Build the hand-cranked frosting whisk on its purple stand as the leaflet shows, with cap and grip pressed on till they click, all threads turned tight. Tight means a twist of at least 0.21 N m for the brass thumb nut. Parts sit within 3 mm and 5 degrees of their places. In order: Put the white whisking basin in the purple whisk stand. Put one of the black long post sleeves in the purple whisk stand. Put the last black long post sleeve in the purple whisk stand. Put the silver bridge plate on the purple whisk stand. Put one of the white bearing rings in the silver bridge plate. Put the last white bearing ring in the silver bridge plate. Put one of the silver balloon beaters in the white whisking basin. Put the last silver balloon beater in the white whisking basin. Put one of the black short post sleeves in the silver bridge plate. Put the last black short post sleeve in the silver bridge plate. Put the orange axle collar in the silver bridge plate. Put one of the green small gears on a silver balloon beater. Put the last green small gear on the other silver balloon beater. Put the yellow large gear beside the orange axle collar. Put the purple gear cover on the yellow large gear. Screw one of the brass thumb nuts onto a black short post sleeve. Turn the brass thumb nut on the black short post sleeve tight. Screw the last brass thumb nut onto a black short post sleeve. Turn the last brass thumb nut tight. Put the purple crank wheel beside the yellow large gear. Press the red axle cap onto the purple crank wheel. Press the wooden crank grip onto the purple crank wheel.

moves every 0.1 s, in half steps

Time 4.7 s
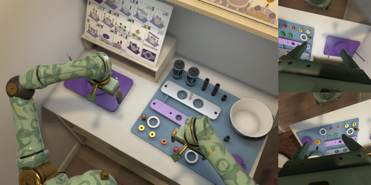C564 R539731301501600500416500554110e573687238 L464729355500600500416500554110e394693346

R499500498 L499500498
hold
R500500500 L500500500
R500500500e500494500 Le500496500
Re499490498 Le497490499
Re501488497 Le497490499
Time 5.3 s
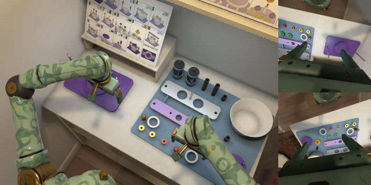C564 R540731302501600500416500554110e573686238 L464729355500600500416500554110e394691346

R499502498e501486497 L499502498e498490501
Re501484497 Le496486500
Re501482497 Le497486499
Re499480498 Le496484497
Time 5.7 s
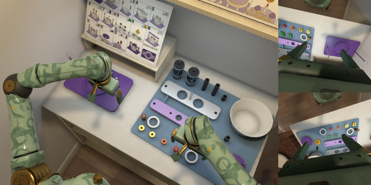C564 R539731302501600500416500554110e573682238 L464729355500600500416500554110e393689346

Re499480498 Le496484497
Re499480498 Le496482497
Re499478498 L497500499e496482497
Re499478498 Le496482497
